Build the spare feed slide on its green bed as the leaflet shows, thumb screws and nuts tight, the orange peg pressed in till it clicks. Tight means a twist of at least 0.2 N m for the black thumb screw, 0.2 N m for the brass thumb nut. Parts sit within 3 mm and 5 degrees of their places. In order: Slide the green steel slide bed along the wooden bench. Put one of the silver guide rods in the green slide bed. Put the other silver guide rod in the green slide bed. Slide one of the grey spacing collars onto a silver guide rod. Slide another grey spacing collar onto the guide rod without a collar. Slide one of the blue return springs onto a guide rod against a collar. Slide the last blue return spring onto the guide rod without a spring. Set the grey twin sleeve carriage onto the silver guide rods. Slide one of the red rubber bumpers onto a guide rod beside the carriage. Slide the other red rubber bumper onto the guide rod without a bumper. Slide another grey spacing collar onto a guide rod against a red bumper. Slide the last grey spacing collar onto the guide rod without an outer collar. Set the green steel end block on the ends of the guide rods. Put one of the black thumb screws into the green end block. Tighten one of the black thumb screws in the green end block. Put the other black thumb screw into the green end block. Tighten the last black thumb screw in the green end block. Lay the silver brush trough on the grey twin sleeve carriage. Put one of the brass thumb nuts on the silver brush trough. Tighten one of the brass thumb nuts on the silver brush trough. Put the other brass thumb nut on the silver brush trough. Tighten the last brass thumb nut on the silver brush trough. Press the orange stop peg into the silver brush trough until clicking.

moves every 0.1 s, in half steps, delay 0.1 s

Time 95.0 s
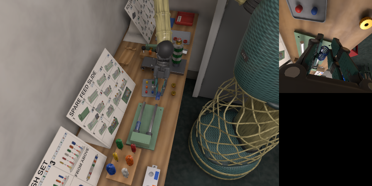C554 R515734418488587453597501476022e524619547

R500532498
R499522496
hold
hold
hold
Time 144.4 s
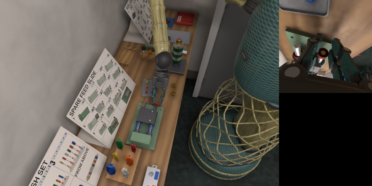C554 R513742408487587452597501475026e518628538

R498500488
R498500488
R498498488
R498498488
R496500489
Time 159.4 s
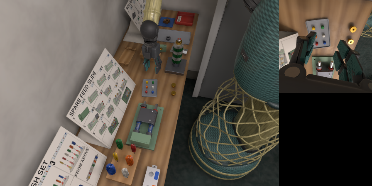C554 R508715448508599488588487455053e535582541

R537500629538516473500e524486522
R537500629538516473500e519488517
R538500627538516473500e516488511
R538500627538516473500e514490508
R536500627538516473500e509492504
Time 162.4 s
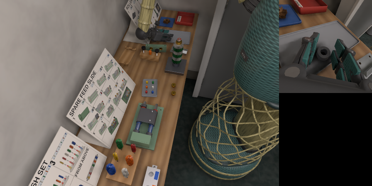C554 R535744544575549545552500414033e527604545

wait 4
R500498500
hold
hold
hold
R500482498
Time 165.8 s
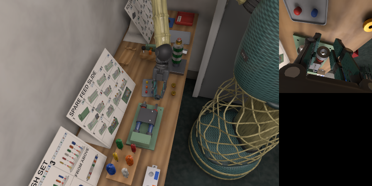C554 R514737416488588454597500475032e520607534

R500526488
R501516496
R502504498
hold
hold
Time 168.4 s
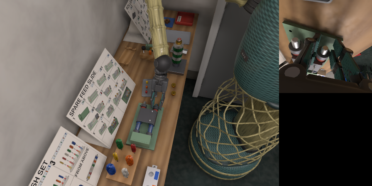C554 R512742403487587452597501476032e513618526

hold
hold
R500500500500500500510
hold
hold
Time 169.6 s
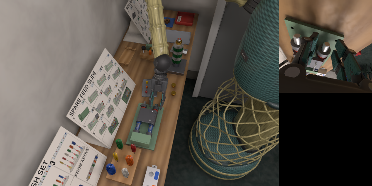C554 R511739403487587453597501475042e514615525

R471436575512524486500
R461438595515534481500e553396533
R457442604516536477500e558420548
R459446607516536477500e559450564
R471460613518538476500e555476573
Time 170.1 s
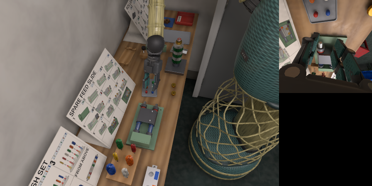C554 R503722423490593464587491452039e526590534

R484474621518540476500e554486571
R496490627518540474500e551494568
R502498628519540474500e551498566
R504500628520538476500e550500560
R506502629520538476500e549502554
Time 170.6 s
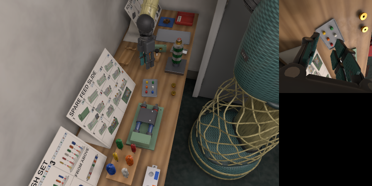C554 R499715457502598480560483422039e542587555

R506502629519540474500e546502548
R510504626519540474500e543504545
R525516621520540476500e540508541
R540528617520540476500e535510536
R555538610520538476500e533512532
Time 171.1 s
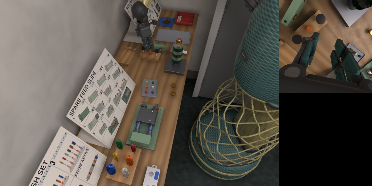C554 R503717492520598491523487404039e556589569

R559542599518536476500e528514527
R549536576515528481500e521514523
R534524553512520488500
R519514527507510493500
hold
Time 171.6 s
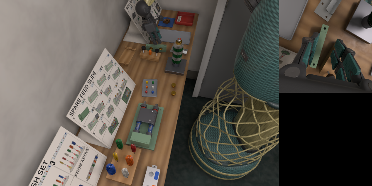C554 R516727515535593495492498400039e564593578

hold
hold
R498524502
R497548505502500500500
R498550502e474522491
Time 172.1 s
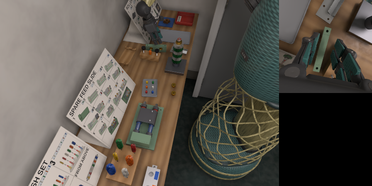C554 R517729517537593496491499400039e562594577

R500536500
R502518498
R500504498
R500500498
R500500498500500502461
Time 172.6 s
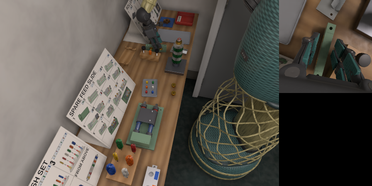C554 R516738517537593497491500400039e557598575

hold
R500498500500500500500
hold
hold
hold
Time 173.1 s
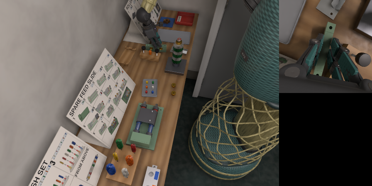C554 R516738517536593497491500400020e557598575

R502474500
R502454500e524484510
R500462498
R499476496
hold
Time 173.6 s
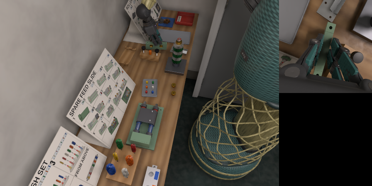C554 R516732517537593497491500400020e561596576

hold
hold
Re488478480
Re476454458
Re466440441
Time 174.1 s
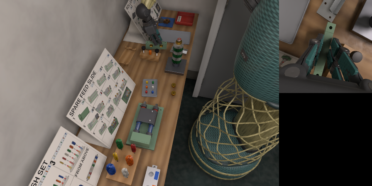C554 R516732517537593496491500400020e560594575

Re468444441
Re462436426
R498490500e469446433
Re472456438
Re472460438
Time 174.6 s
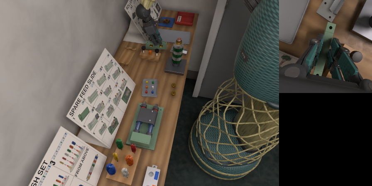C554 R516732517537593496491500400020e552580560

Re464452419
Re454440395
Re466456415
R501488494e476472435
Re479478443
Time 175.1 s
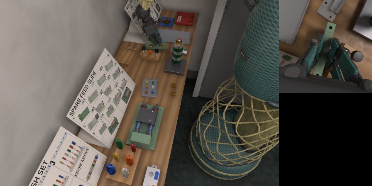C554 R516732517537593496491500400020e544571543

Re479482445
Re474480430
Re471478422
Re471476420
Re472474418
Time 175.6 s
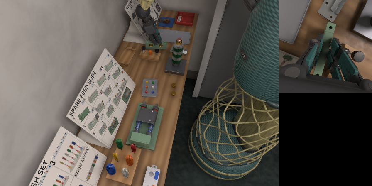C554 R516732518537593496491500400020e542569539

R501490496
hold
hold
R501480504
R499454496
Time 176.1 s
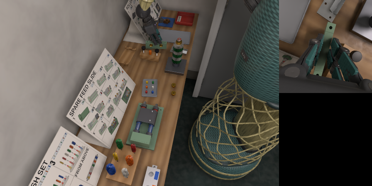C554 R516731517537593497491500400020e539566529

R500422488500502502500
R503396483
R501404463502504500500e550440484
R496434436502504500500
R491466410500504500500
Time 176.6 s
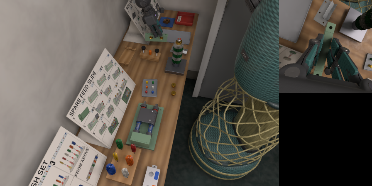C554 R516711511536593496489500401020e550552527

R488484394500504500500
R491490388500504500500
R493494389500504500500
R491494390500506500500e477504443
R489496390e479504445
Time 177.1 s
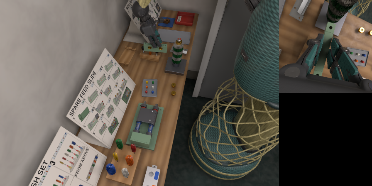C554 R514708482537593495485501401020e546549509

R491496390498504502500
R491494390498506502500
R491494390
R489496390500504500500
R490506392500506500500
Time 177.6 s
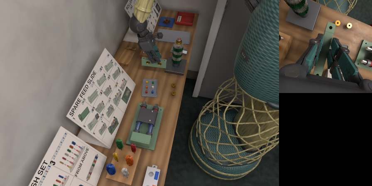C554 R511708452536593494481501402020e540550492

R490520394
R493536400498504502500
R492552406498504502500
R492558414500504500500e458558439
R491556420500504500500
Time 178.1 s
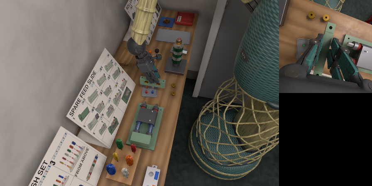C554 R509719424536593492478501403020e531558471

R492550434498504502500
R493542452
R496532470
R497522484
R499512494
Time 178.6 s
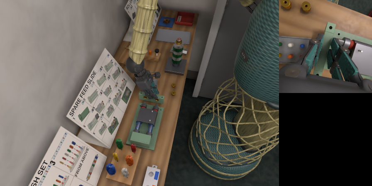C554 R507732410536593491476500403020e523571459

R498500498
hold
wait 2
R500494498
R501496496
R503498493
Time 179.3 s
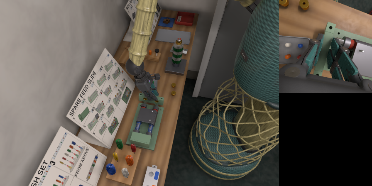C554 R507734410535593491476500403020e522573458

R502500491
R500498490
R500496490
R500496490500500500500
R498496490
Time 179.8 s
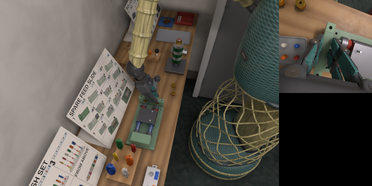C554 R507735407536593491476500403020e522574456

R498494490
R498494490
R498494488
R496492489500500500500
R495492485
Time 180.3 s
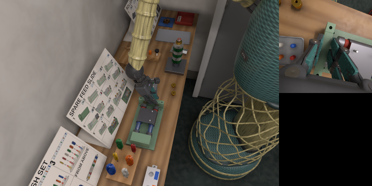C554 R507735405536593492475501403020e522575454

R495492483
R495492487
R498494488
R498494488
R498494490
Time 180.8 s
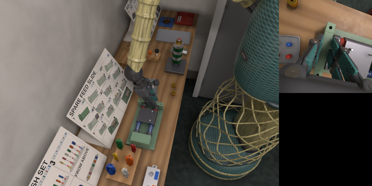C554 R506735402536593492475501403020e522576452

R499496494
R499496496
hold
hold
hold
R499496496496500501500
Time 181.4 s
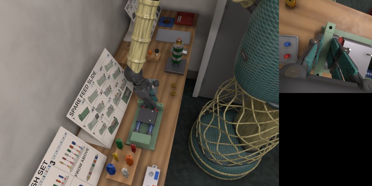C554 R506735401536593492475501403020e522576451

R499496496494500503500
hold
hold
R499500496500500500510
R499500496498500500509
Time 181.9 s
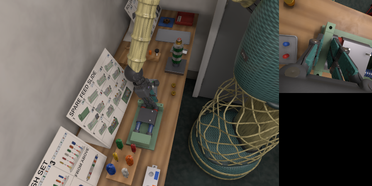C554 R506735401536593490475499403020e521576453

hold
hold
hold
hold
R502482502502500500500
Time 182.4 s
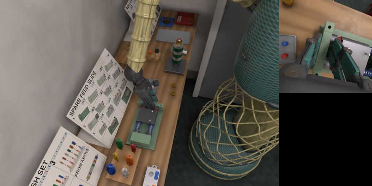C554 R506735400536593489475498403029e521576453

R502464510502494500517
R497460539496474503500
R495468572493450503500
R489480592489436506500
R488490598489432506500e497490580
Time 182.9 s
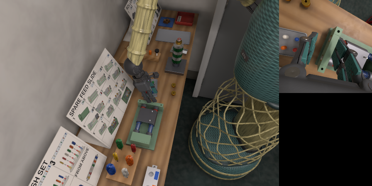C554 R505727409535593494495495400046e524570460

R490492598489430506500e499492580
R490494598489428506500
R488494598489428506500
R488494600489428506500
R488494600489428506500
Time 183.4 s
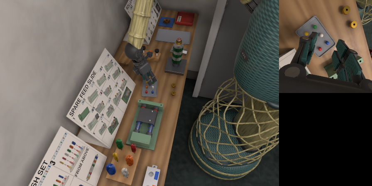C554 R502725436529596505559486420046e525567482

R490494600489428508500e519492590
R490494600489428508500e522494596
R488494598489428506500
R488494596489430506500
R490494596489430506500
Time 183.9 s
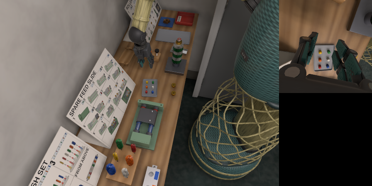C554 R499724464517598509597486478046e530565508

R490494598487428509500
R488494598487430509500e555520628
R490494598489430506500e561530631
R489494592489432506500e567534626
R490496575491444506500e560532603
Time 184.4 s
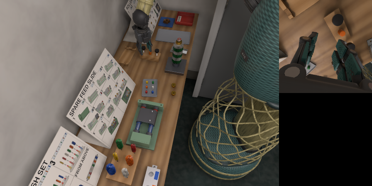C554 R495722491504600504589494546046e545570543

R494496554495458505500e546528573
R497498527498478502500
R499498506500494500500
hold
hold
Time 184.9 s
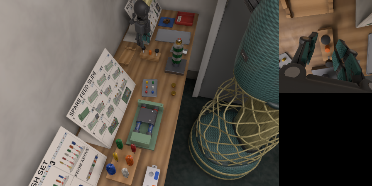C554 R494721504500600499569500572046e555576560

R500518500500500502500
R500538502
R498544500
R498540498500502502500
R500528500
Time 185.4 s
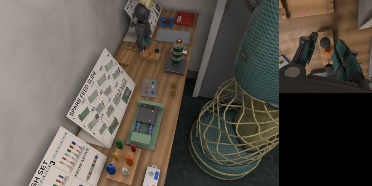C554 R494727505500600500569501572046e551579558

R502516500
R502510500500500500500
R500506498e497508505
hold
hold
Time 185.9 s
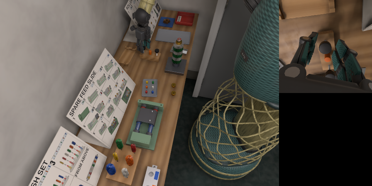C554 R494733504499600500570501572046e548581556

hold
R502500500500500500460
R500500500500500500460
R500500500500500500460
R500498500500500500475
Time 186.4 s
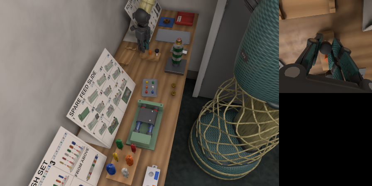C554 R493733504499600500570501572024e548581557

hold
hold
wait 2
R502484498
R502466498
R500446492500496500500
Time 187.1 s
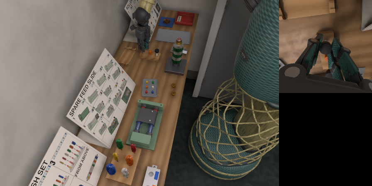C554 R493731504499600500570501572024e549581557

R500436480500488500500e530472509
R499448443502466500500e504482489
R497466407502444498500
R493480385500434498500
R494486381500430500500
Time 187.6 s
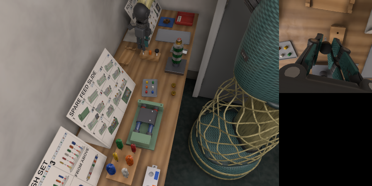C554 R493718489499600500544500590023e551575554

R496490383498428500500e448508441
R496490381498428500500e449514445
R494490381498428500500e450514440
R494488381498428500500e453512436
R496488381498428500500e455514433
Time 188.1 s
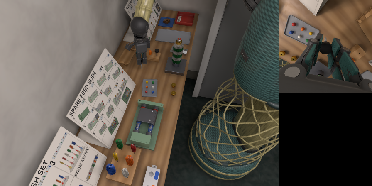C554 R491715457499600500476500597023e536576536

R496488381500428500500e454518429
R494490381500428500500
R496490381498428500500
R496490383498430500500e462524430
R496490391500434500500e465528433
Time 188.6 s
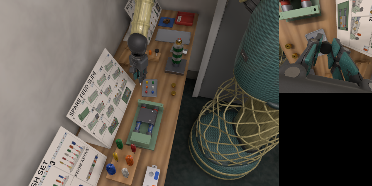C554 R490712423499600500419499559023e523580515

R496498425500454500500e477522452
R498506460498476500500e486520480
R500508478498486500500e483538507
R501508482498488500500e477566527
R502512479500488498500e470606546
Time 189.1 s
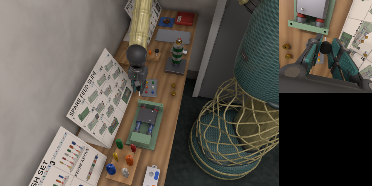C554 R489712408499600500404499530023e516588505

R499512484500490500500e473620550
R497516494e484586534
R500516500e492544514
R502510498e497518505
hold
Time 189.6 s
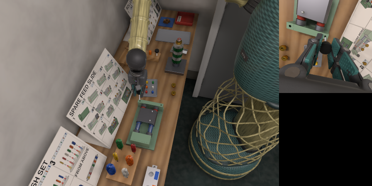C554 R489716405499600500403499524023e511611514

hold
hold
hold
R502504500
R500508502
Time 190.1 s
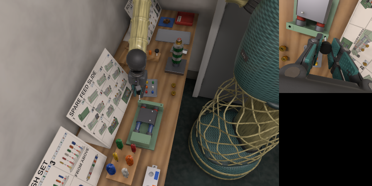C554 R489716405499600500403499524023e511611514

R500510502500500498500
R502510502
R502510500
R502510500
R500510500
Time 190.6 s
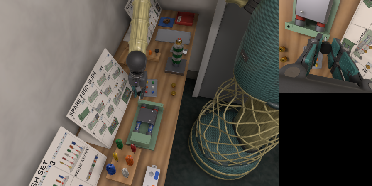C554 R489719406500600499403500524023e510613514

R500510500
R500510500
R500510500
R500512500
R502512500
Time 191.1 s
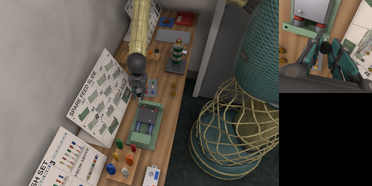C554 R489722406500600499403500524023e510614514

R502510500
R500510500e498510500
R500510500e498510500
R502510500e498510500
R502510500
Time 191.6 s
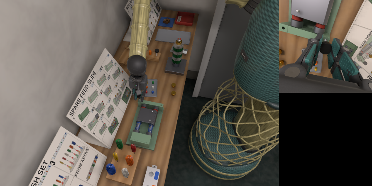C554 R489725406500600499403500524023e509616513

R500510500
R500510500
R500512500
R500512500
R500510500
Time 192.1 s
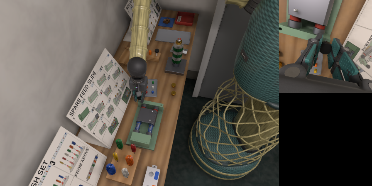C554 R489728406500600499403500524023e509618513

R500510500
R502510500
R502512500
R500510500
R500508500
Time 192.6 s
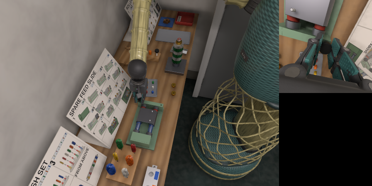C554 R489731406500600499403500524024e508619512

R502506500
R500500500
hold
hold
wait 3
R502500500500544500500
